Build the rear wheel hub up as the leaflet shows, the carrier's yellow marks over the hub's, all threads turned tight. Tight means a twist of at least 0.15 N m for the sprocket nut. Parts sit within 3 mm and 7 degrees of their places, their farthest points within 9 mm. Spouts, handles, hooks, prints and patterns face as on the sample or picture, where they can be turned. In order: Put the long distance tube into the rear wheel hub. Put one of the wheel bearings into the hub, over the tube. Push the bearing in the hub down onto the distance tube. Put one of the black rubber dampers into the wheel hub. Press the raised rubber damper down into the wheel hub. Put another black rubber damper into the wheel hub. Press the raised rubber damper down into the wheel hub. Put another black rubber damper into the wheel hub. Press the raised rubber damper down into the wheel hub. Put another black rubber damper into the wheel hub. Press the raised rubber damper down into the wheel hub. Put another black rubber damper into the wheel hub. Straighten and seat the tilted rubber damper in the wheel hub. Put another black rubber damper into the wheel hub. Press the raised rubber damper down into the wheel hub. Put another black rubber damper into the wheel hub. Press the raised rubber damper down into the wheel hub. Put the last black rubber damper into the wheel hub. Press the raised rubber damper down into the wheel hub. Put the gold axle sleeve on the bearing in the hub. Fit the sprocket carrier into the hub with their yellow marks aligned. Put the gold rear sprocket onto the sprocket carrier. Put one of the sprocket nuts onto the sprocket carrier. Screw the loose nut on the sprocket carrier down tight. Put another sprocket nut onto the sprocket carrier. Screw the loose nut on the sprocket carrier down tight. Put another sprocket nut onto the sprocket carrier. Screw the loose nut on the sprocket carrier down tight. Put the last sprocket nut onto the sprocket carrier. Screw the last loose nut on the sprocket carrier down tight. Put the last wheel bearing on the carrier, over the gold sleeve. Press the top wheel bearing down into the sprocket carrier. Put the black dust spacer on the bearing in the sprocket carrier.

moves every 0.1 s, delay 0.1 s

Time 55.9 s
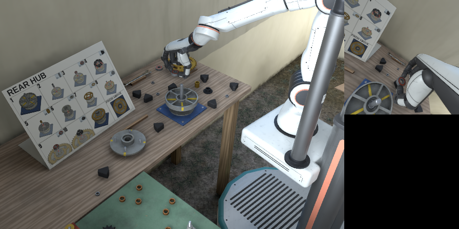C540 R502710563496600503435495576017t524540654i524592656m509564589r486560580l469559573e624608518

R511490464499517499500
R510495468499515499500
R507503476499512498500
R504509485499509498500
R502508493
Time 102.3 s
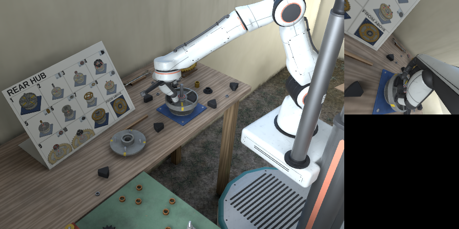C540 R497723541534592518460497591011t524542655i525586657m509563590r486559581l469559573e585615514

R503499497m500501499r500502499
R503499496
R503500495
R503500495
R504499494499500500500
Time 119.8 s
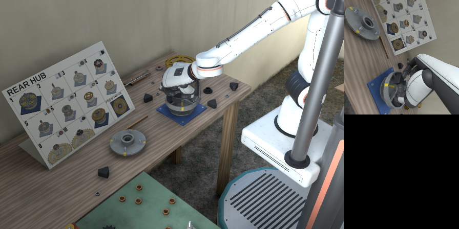C540 R503720537513590542407497536010t525546654i525588656m509564589r486560579l469559572e615608518

R501507500
R501507501t501505498i501495498r500501500
R501504501t500502499i500498499
Rt500499500i500501501r500499500
Rt500499500i500502501r500499500
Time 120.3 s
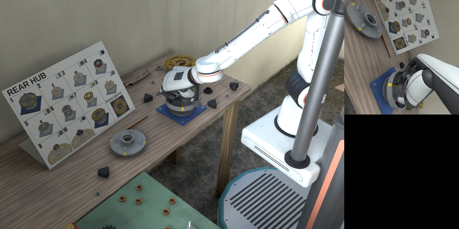C540 R503723537513589543407496535010t525545654i525588656m509564589r486561579l469559572e614608517

Rt500499500i500503501
Rt500499500
hold
hold
Ri499503501
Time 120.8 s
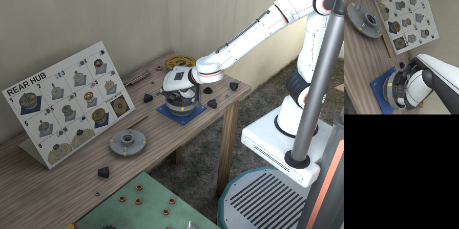C540 R504723537513589543407496535014t524542655i525590655m509564589r486560580l469559572e614608517

Ri499504501
hold
Ri499504502
Ri499504502
R500500501499499500500
R501498501497494501500i499505503
R502495501495489503500
R504494502493485504500
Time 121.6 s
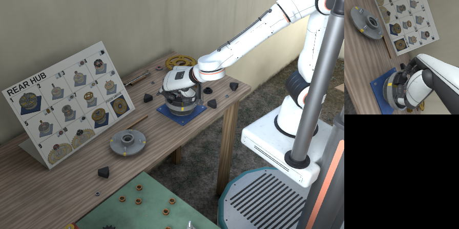C540 R503722537508591541404496527016t524542655i524594658m509564589r486560580l469559572e619608518

R504494503492484503500t500503500i501497500m500497517r500497514l501496512
R503494502493486503500t500505500i501493499
R501495502494488503500i501493498
R502496502494489502500i501493499m500501503
R501497502495491502500i500498499
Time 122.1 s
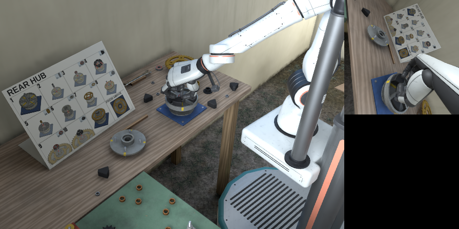C540 R504721538495595531400494504007t525547655i525589658m509561605r486557593l470555584e630609518

R501497501496493502500t500501500
R501498501497494501500t500502500
R501498501497495500500t500503500i500501500
R501499501497496500500t500504500
R500499500497496500500
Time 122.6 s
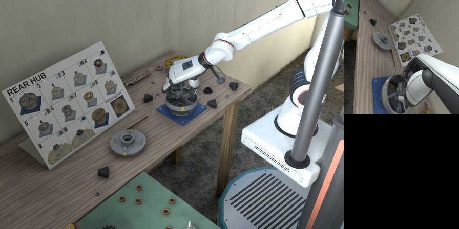C540 R504720537490597523401492491003t525550655i525588657m509562606r486557593l470555584e632609516

R500499500498496500500t500503500
R501499500497495500500t500499500i500499500
R501499501497494500500t500502498i501494498m500500498r500501499l501500499
R500499501496493501500t499501500i500496500m499500500r499500500l501500501
R500499500496492501500t500502500i501495500
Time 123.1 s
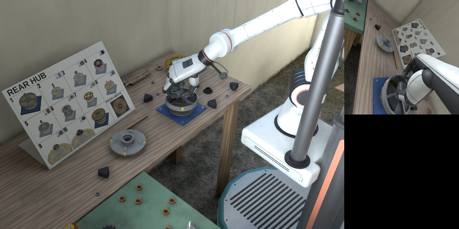C540 R503720537488598516402491482000t524553654i526584656m509562604r486557593l470555584e631609515

R499499499495490500500t500501501i500496501m500500501r500500501l500500501
R499499499493487499500t500500499i500498499
R498500500492485499500t501510495i501490494m500500497r500501497l500501497
R498499500491483499500t500501499i500497499m500501500r500500499l500500499
R499499500493487499500t501506497i501492497m500500497r500500497l500500498
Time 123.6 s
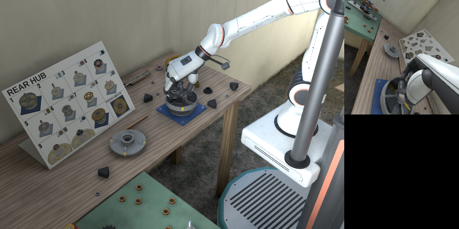C540 R502719535486599500410488459000t525559652i527577654m509562603r486557592l470556583e621608518

R500500501496494499500t499496503i499502503m500500502r500500502l500500502
R501503500
R502506500t500496502
R503509500i500501500m499501501l501500500
R503511501
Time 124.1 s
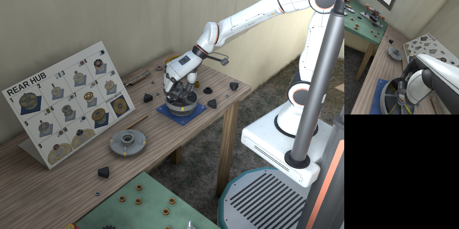C540 R502721535487599496412487455000t524555653i526579657m509562605r486557594l469556585e617608520

R502512500i501500500
R502515500t500498502
R502517499500499498500t501502500i500496499m501500498r500500498l500500499
R502518498501499496500t501507498i500492497m501500495r500500496l500500496
R502518499501500494500t503511497i502487495r500500496l501500496
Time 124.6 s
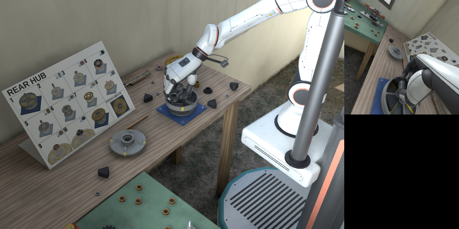C540 R502723536489599496412488455000t524557650i526578654m509562603r486557592l470556583e615608521

R502519499501500493500t503514495i503485493m500500495r500500496l501501496
R502518499501499494500t502511497i502488496m500500496r500500496l501501496
Rm500500496r500501496
Rt501509498i500489497m500500496r500501496l500501497
Ri501490497m500500496r500501496l500501497
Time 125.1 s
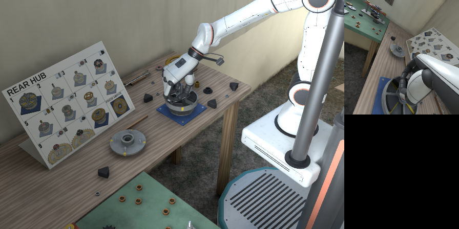C540 R502724536496600496411495455000t524560649i527575651m509562596r486558585l470557577e612608522

Rm500500496r499501496l500501497
R503518499t502508499i501491498m500500496r499501496l500501497
R503519499m500501497r499501497
R503521500m500501497r500502498l500501498
R503522500m500501498
R503523500r500502499
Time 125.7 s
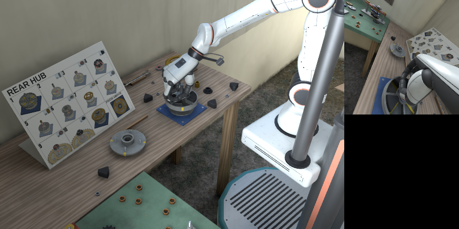C540 R502724536496600496411495455000t524560648i527575651m509564589r486560580l469559572e612608522

Rt503509499i502490498
Rt503510498i502489497
hold
hold
R504516499t502511498
R504509499
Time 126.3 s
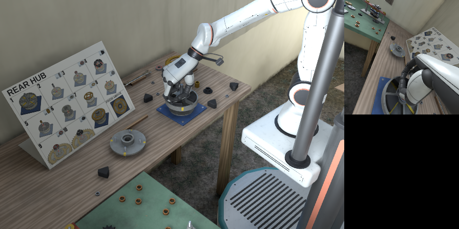C540 R502724536496600497411495455000t525560648i529575651m509564589r486561579l469559572e612609522

R504503499t502510498
R504499499t501508498i500490497
R501497499501500499500t501506498i500491497
R498496500501500498500t501504499i500494498
R496496501501500497500t500495503i499504502m499498516r500496514l502496512
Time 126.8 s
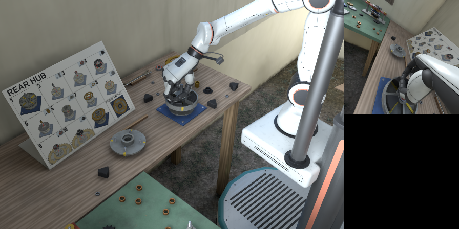C540 R502723536498600497411497454000t524560652i527575654m509564589r486561579l469559572e613609522

R497497501500500497500t500495503i499504502
R499499501
Rl500500503
R501500500m500501502r500500501
R501499500
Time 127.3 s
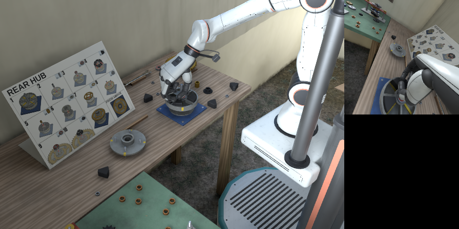C540 R501722536502600498411500455000t524555655i526580657m509561604r486557593l470555584e611609522

R501502500
R502505500
R502509500
R503512500
R503515500
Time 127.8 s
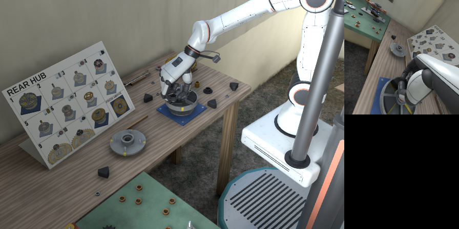C540 R501723536501600497411500455000t524554653i526580656m509562605r486557594l470555584e611608522

R503517500t501500502
R503519500i500499502
R503522500t501500503
Rt501500504
R504522499i499499503
Ri499499504
Rt501501505
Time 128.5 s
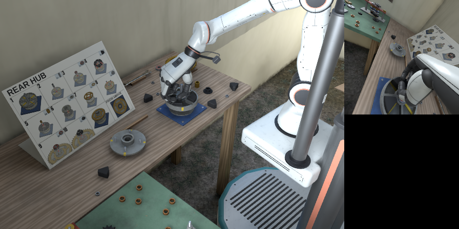C540 R501723536501600497411499455000t524554652i526579655m509562605r486557594l470555584e610609522

Rt501496506i498504505
R504514500t501492506i498508504
R504502500t501493507i498507505
R504495499502502501500t501485506i497513504
R504492498504508502500t501478506i497518502
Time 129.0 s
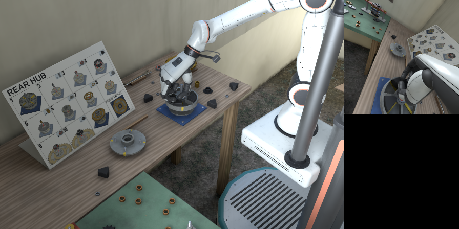C540 R501722536501600499410500456003t525550657i525587659m509562606r486557594l470555584e613609521

R504493498505512503500t500475502i498514498
R502494499507515504500t500484499i500505497
R501496499507515503500t498500496
R501497498507513503500t498507496
R501497499506511502500t499507498i500499500
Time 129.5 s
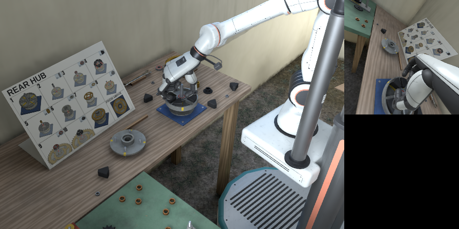C540 R502720536498600509402500478029t524530656i524598657m509562605r486557594l470555584e622608518

R501497499505510502500
R501498499505509501500
R501498498504508501500
R500498499504508501500
R501499499504509500500
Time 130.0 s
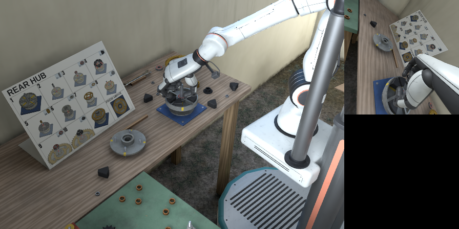C540 R502719536498598519400499497023t524535655i524598657m509562605r486557594l470555584e628608517

R501499499505509500500
R501499499505510500500
R501500499506512500500
R500501500507514499500
R499501500508515499500
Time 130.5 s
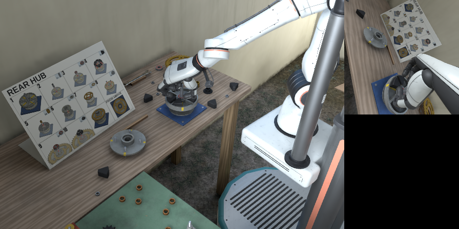C540 R502719536504596529402498519023t524535655i524598657m509562605r486557594l470555585e626608518

R499502500508516499500
R499501499507513499500
R500501500
R501500501501502499500
hold
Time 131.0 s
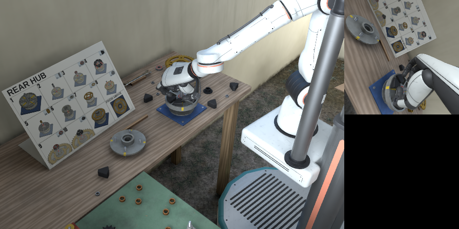C540 R502719536511593536407497536023t524535655i524598657m509562605r486557594l470555585e618608518

R501500500
R501502500
R501505500
R501508500
R501509501
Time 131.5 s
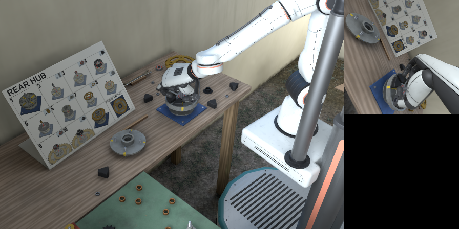C540 R502721536511593536407497536023t524535655i524598657m509562605r486557594l470555585e617608518

R501506501500499500500
hold
hold
hold
Rt501505500i501495500
hold
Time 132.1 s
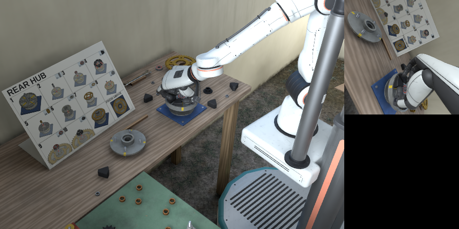C540 R502723536511593536406497535022t524536655i524597657m509562605r486557594l470555585e616608518

Ri500495500
Rt499498500i500495500
Rt500497499i501495500
Ri501494499
Ri501494500
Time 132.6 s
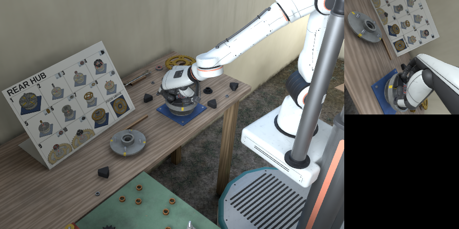C540 R502723536511593536406497535018t524536655i525588657m509562605r486557594l470555585e616608518

Ri500495500
Ri500495500
Ri501495500
Rt500505500i500498499
Rt501509498i501494496m500500498r500501498l500500498
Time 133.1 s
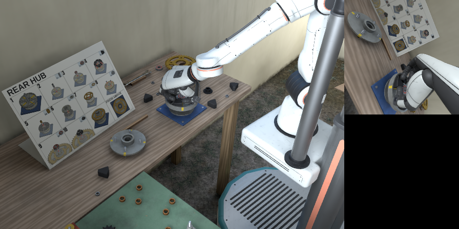C540 R502723536511593536406497535015t524536655i526583658m509562605r486557594l470555585e616608518

Rt501514496i501490494m500499495r500500496l501500496
Rt502515495i503487493r500500496
Rt502515495i503486493m500500495r500500496l501501496
Rt502515495i503485492m500500495r500500496l501501496
R501500500t502516494i503484491r500501496
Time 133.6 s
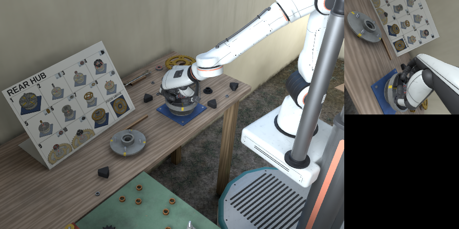C540 R502723536511593536407497535011t524540655i526584657m509562598r486557588l470556579e616608518

Rm500500496r500501496l500501497
Rm500500496r500501496l500501497
R500500500m500500496r499501496l500501497
R499500500m500501496r499501497l500501497
R498500501
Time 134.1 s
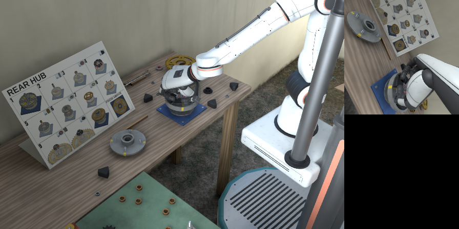C540 R502723536511593536407497535011t524541655i527583657m509562592r486558582l470558574e616608518

R497500501i502484492m500502498r500502498l500501498
R497500501
R497500501
R496500501t502517493i501487492m500501499r499502499
R495500502
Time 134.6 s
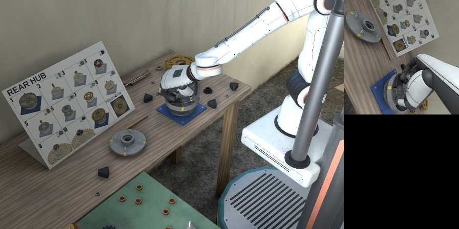C540 R501722536511593536407497535012t524539655i527581657m509564589r486560580l469559572e615608518

hold
Rt504517495i501495499
Rt503516495i500497501
hold
Ri500499500
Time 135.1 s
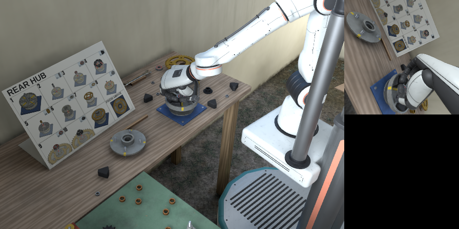C540 R501722536511593536406497535000t522545654i528567651m509564588r485561579l469559572e615608518

hold
R500500501500500500500
hold
Rt504520494i501493499
hold
Rt503519493r501500500l499500500
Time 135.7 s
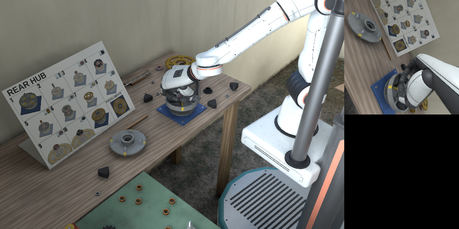C540 R502722536511593536406498535000t523548655i528565652m509564588r485561579l469559572e616608518

R496501503i501494497
R492502504r500500499l501500500
R489502505501502501500r499500500
R490502505
hold
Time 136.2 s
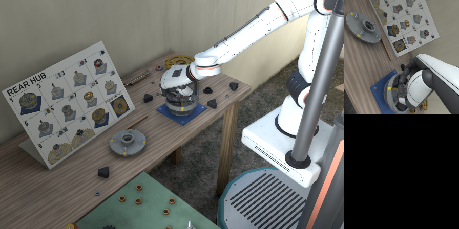C540 R501722536511593536407498536000t522545656i529562651m509564589r486561579l469559572e615608518

hold
R495503504i500498498m500500501l500500501
R497503503t504515494i499507501m500500503r500499502l501499504
R499503502t503503498i497520504m500499508r501495507l501498505
R500502502t503497499i497525505m500496512r500498509l501498507
R500497501t503496500i496521504m500498511r500499506
